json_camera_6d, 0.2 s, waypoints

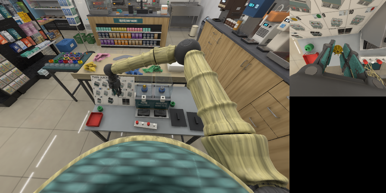R -237 -33 839, -1 63 77, 90 34 -27, 26. Base. Head 1 50. Camera 844, 0 -64 -77
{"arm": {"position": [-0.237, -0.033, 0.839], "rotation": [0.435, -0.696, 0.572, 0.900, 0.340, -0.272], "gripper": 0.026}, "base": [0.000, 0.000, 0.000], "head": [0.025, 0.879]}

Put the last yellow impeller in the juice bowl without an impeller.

{"arm": {"position": [-0.202, -0.065, 0.809], "rotation": [0.435, -0.693, 0.574, 0.900, 0.335, -0.278], "gripper": 0.016}, "base": [0.000, 0.000, 0.000], "head": [0.025, 0.880]}
